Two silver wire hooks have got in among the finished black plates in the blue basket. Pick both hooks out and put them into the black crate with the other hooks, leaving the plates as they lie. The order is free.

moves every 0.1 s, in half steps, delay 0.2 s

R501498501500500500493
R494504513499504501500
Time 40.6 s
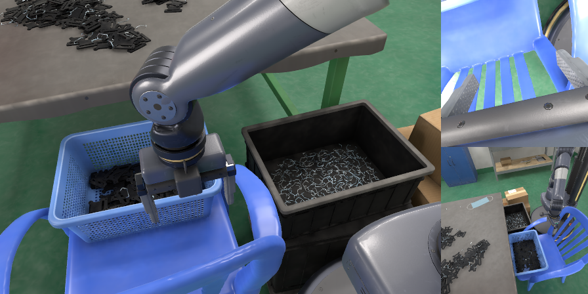C545 R480613328500600500597500524110e544498314

R484510534497508503488
R474518554495516506500
R464522567492526512494
R461528575490534515500
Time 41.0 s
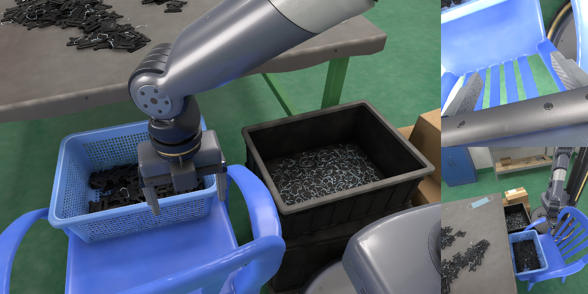C545 R476615334498600498598503518096e540500318

R459532576488534513493
R459538573487534512500
R462542570487534512493
R463546569487534512500
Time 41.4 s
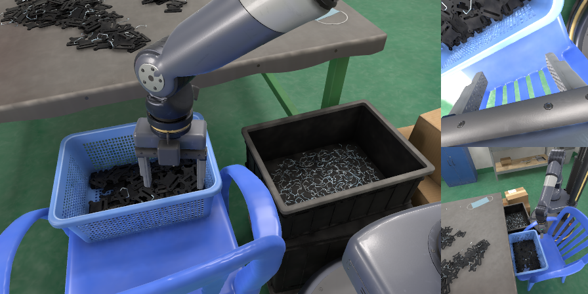C545 R469621349488599492599511496083e536505326

R464552565485534511494
R467560556482532511500
R472564547484532510500
R482558535488524508500
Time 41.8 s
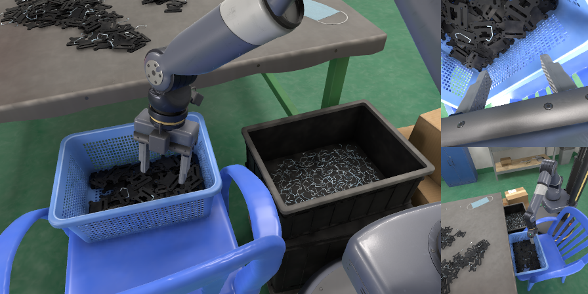C545 R461632363478596485593517469070e529516338

R489548522493514505500
R495528509
hold
hold
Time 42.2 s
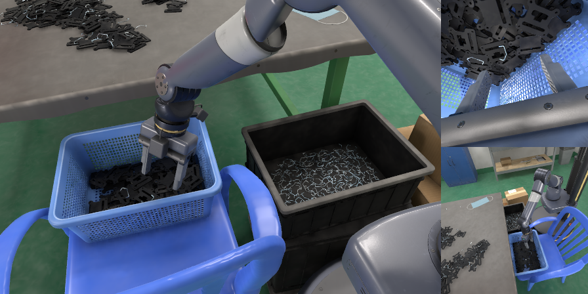C545 R457644370471594481587517454070e524528347

hold
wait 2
R503496500
hold
hold
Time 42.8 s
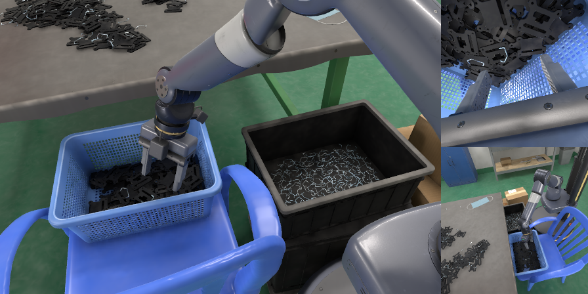C545 R457645370471594481587518454070e524529347

R499500499500500500481
R490512496
R480528493499500501464
R473538492
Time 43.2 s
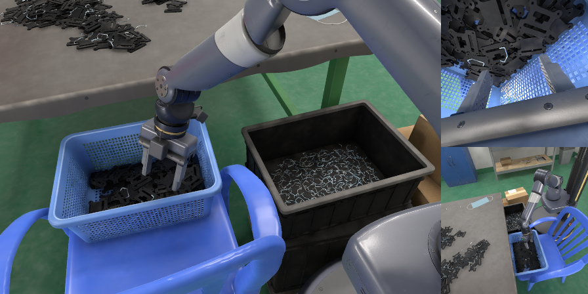C545 R456646370471594481587517454059e523530348

R473540492499500499463
R474540493
R478538494499500501500
R487528497
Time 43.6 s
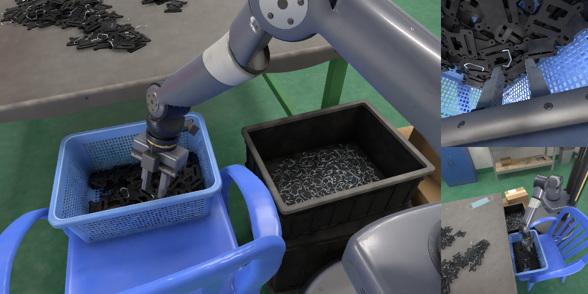C545 R451654368472594480587516454027e519536348

R496518499
R499512499
R499510499
hold
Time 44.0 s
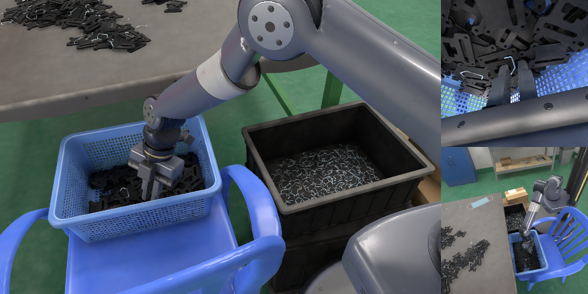C545 R448660367471593479587517454013e516543349

hold
R500498500500500500487
hold
hold
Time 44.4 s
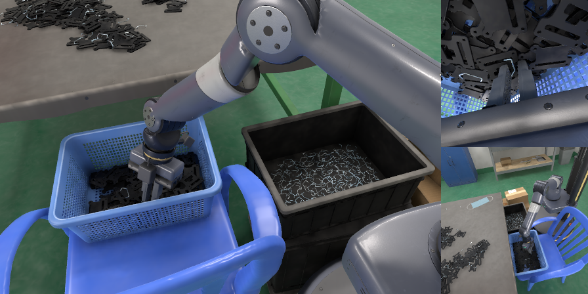C545 R448661367471593479587517454008e516544349

hold
hold
hold
R503490500
R506480500
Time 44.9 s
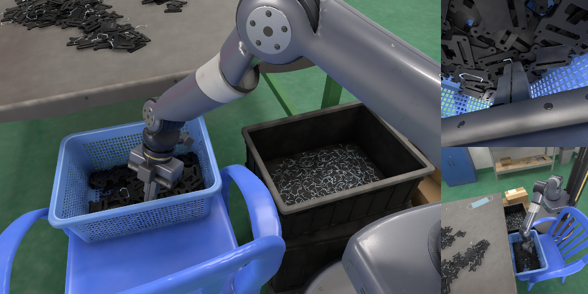C545 R448661367471593479587517454000e516544349

R510466501
R516454500
R520442499
R523436499
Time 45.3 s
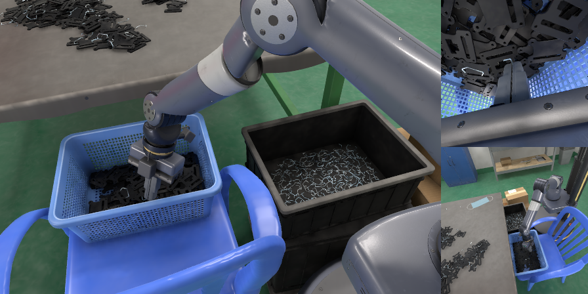C545 R449654368471593479587517454000e518538348

R520444499
R514460499
R508476499
hold
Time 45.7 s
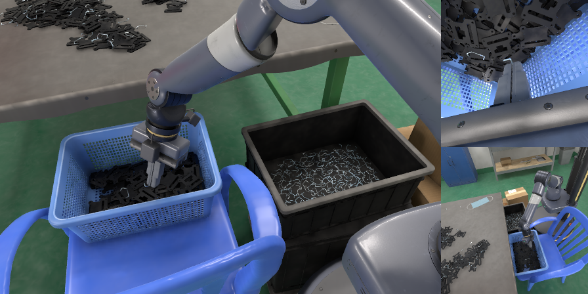C545 R453644367471593480587517454000e522530346

hold
hold
hold
R517480505
R533460511
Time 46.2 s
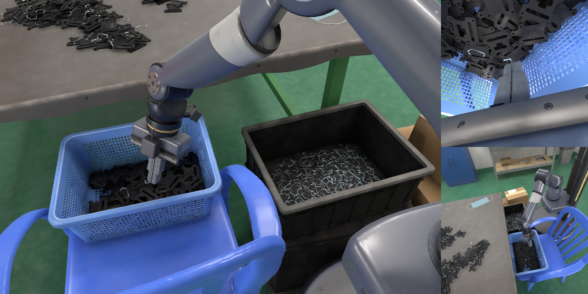C545 R454642367471593479587517454000e523528346

R554440518501498499500
R568430523503496497500
R578426526504496496500
R581430526504496496500
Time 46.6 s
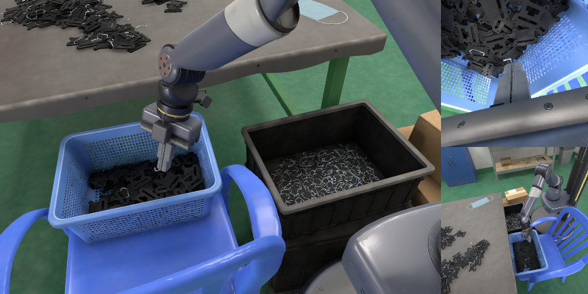C545 R464630371472594480588517455000e532518346

R585434527504494493500
R591440530504494493500
R594450533502494494500
R596456534502494494500
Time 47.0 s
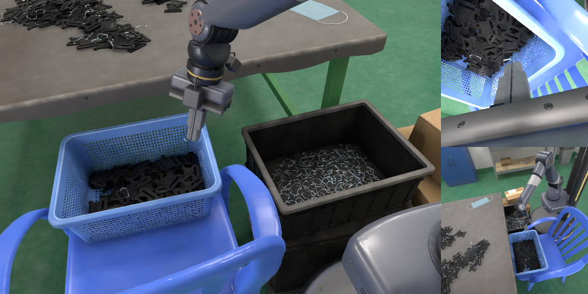C545 R482616378476595482590514459000e546506344

R600468535504494493500
R604478536504494493500
R604494536502494494500
R604508536502494494500
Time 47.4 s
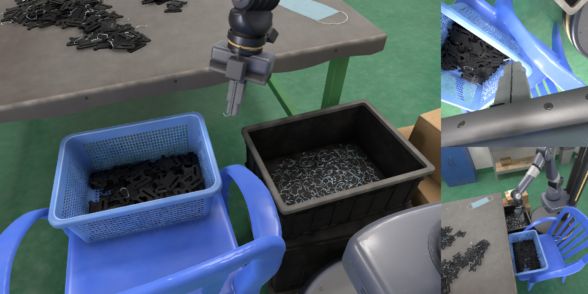C545 R503609385481597483592512463000e558500343

R598530534504494496500
R591548533505494494500
R583566530504494493500
R577576528504494493500
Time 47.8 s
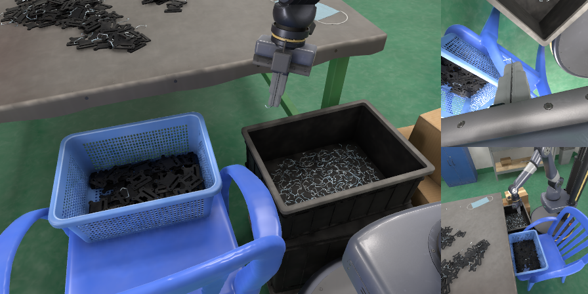C545 R525615393485598485594509468000e565499347

R567582524502494494500
R561588522502494494500
R555594519504494493500
R549594517505494494500
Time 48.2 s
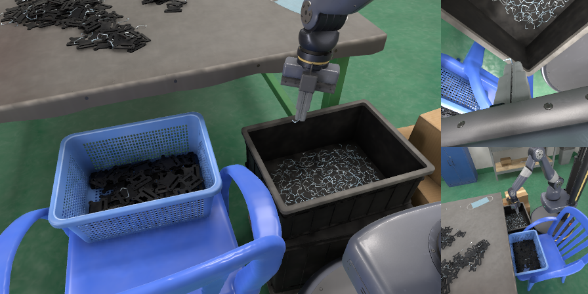C545 R540633399490598486596505472000e566507359

R544596517504494496500
R544600517502494494500
R541600515502494494500
R536598513505494494500
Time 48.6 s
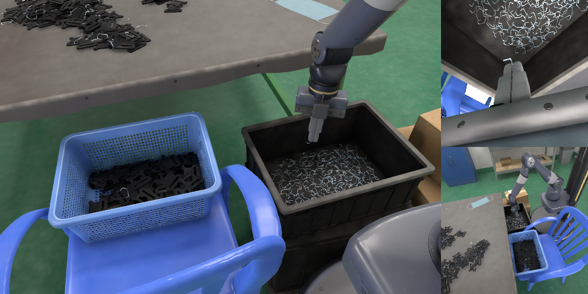C545 R549652402494599487597502476000e565516369

R536602513505494494500
R533602514502494494500
R532598512502496494500
R530590511504496496500
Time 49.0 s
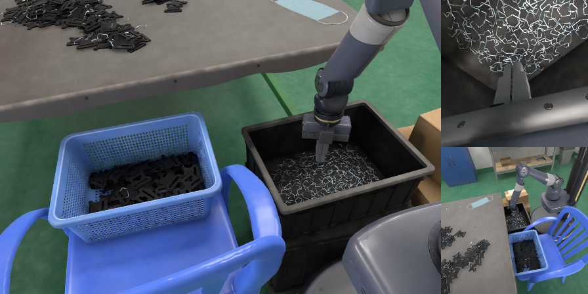C545 R558677405500599489598498481000e565538384

R525574508
R517556507
R513540506
R510530504
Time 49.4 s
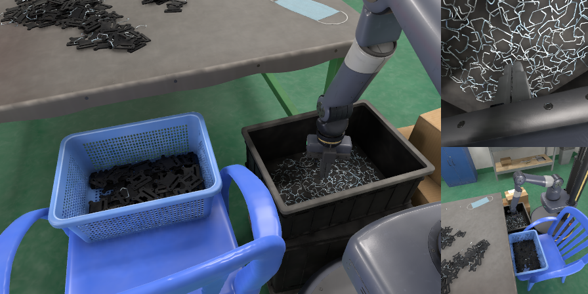C545 R563693407502600491598496483000e567550390

R506516502
R503504500
hold
hold
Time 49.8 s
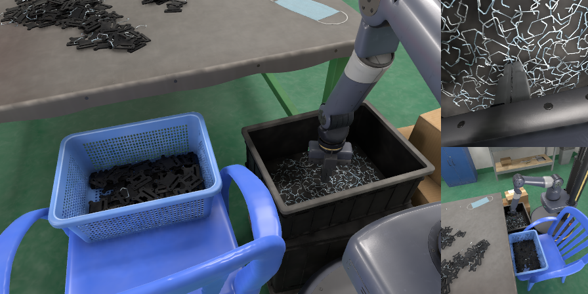C545 R564699408502600491598496483000e568557392

R500510500
R500520500500500500522
R501516499
hold
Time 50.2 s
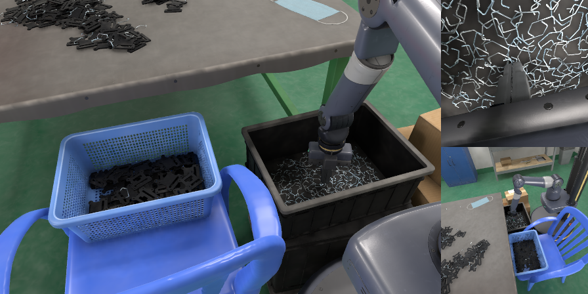C545 R565700408502600491598496483001e568558392

hold
hold
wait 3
R499500501
hold
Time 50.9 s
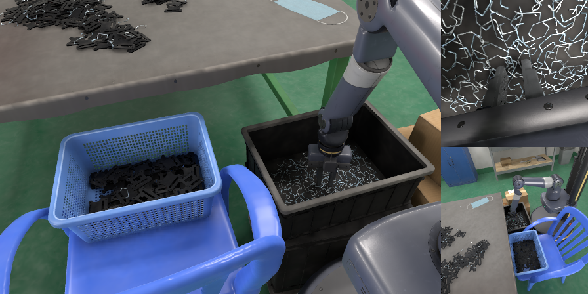C545 R565702408502600491598496483022e568560392

hold
hold
R490476496500498500508
R480448493500498500516
R471422490501496501500
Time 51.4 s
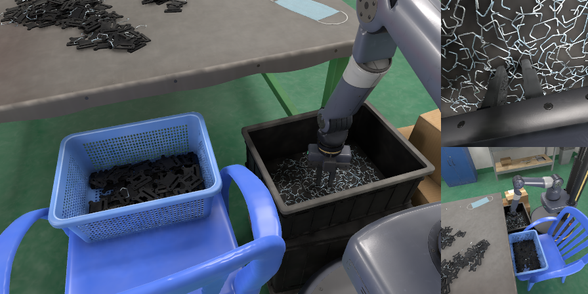C545 R564701408502600491598496483022e567559392

R465406488501494501511
R460396488501492501500
R460394488503490503509
R460398488503488503500
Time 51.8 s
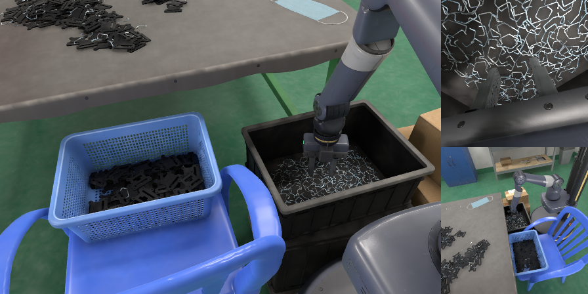C545 R558687406502600492599497486046e564546387

R458398487504488501508
R455400487503488500500
R451400486501488501508
R447404485503488503500
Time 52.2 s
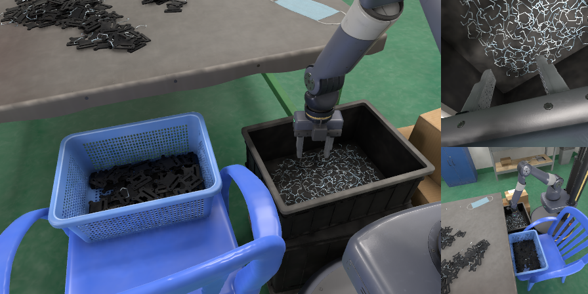C545 R548661404502600495600498495062e560522372

R442404484503488503500
R438408483503488503500
R435414483503488503500
R429420480504488501500
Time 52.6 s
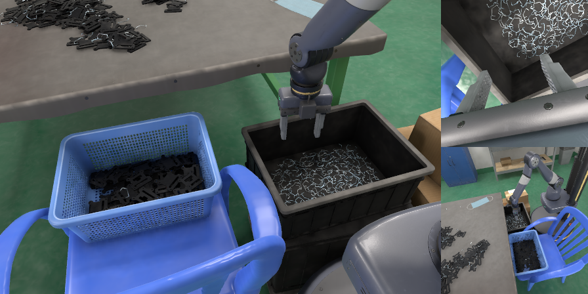C545 R537643401501600497600499503070e558512362

R421426478504490501500
R412436476501490501500
R408448474501488501500
R401464473503488503500
